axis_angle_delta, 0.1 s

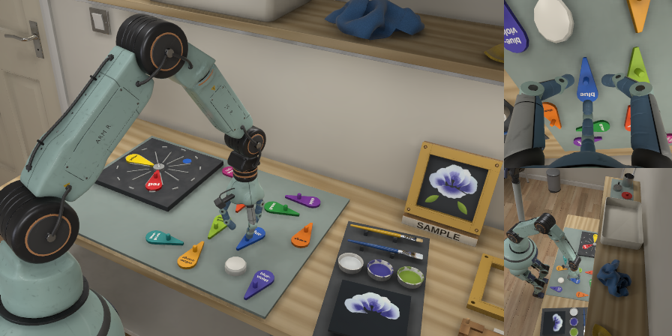R 441 -159 62, -3 -3 -100, 66 75 -4, 49, tips 0 -32 146, 28 16 146, -28 16 147. Base. Camera -472 -698 912, 73 42 -54, 50 -86 1

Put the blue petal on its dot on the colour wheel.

position: -0.1 -0.3 -0.5; rotation: -0.56 0.46 -0.69 0.5; gripper: 4.9; thumb: 0.0 -0.1 0.0; index: 0.0 0.0 0.0; middle: 0.0 0.0 0.0
base: 0.0 0.0 0.0
